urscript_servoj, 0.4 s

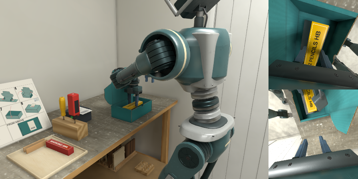R joints 73 49 -71 94 79 -96 -57, 493 -264 197, 0 0 -100, 99 16 0, 40. L joints 63 -8 -77 56 59 -88 -19, 483 -84 73, 0 1 -100, -99 -16 0, 44. Torso joints 441. Base. Camera -367 804 507, 66 -70 -27, -73 -69 0
servoj([1.2657, 0.8574, -1.2409, 1.6359, 1.3840, -1.6771, -0.9922]) # right
rq_move(163) # right
servoj([1.1045, -0.1325, -1.3491, 0.9811, 1.0273, -1.5419, -0.3388]) # left
rq_move(152) # left
set_torso([0.441])
set_base([0.000, 0.000, 0.0000])

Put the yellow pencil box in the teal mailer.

servoj([1.2929, 0.8751, -1.2235, 1.5958, 1.4010, -1.7052, -1.0489]) # right
servoj([1.0520, -0.1553, -1.3710, 0.8913, 0.9942, -1.4606, -0.3840]) # left
rq_move(126) # left
set_base([0.000, 0.000, 0.0002])
